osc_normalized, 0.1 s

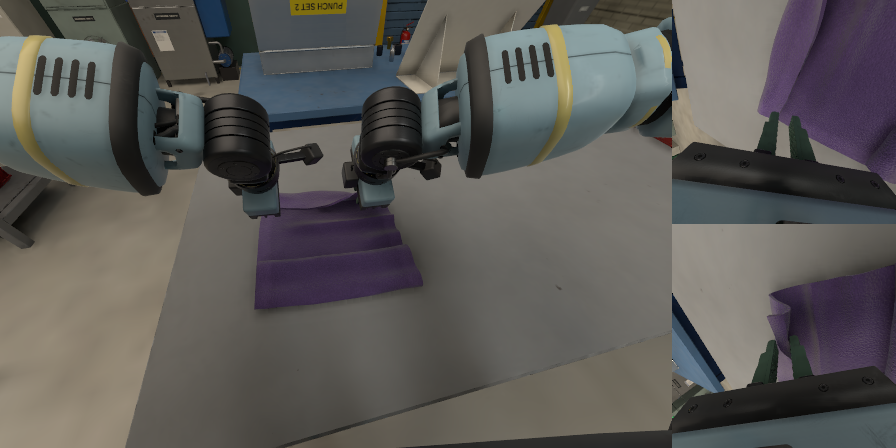R 596 -73 61, 49 4 -87, -87 -9 -49, 18. L 585 101 62, 49 5 -87, -87 -7 -50, 16. Base. Head -3 48. Camera 230 -4 379, 67 -3 -74, -5 -100 0

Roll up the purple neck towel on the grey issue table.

[0.042, 0.005, 0.025, -0.013, 0.113, 0.002, 0.67, 0.037, 0.005, 0.021, -0.016, 0.117, 0.005, 0.70, 0.000, 0.000, 0.000, 0.000, 0.000]
